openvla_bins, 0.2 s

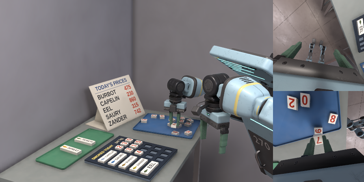R 204 172 1771, 0 96 29, 91 12 -39, 27. L 261 178 1140, 0 96 28, -34 -27 90, 110. Base. Camera 741, 0 -96 -28

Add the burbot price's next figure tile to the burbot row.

102 136 99 127 188 146 49 128 128 128 128 128 128 255 128 128 128
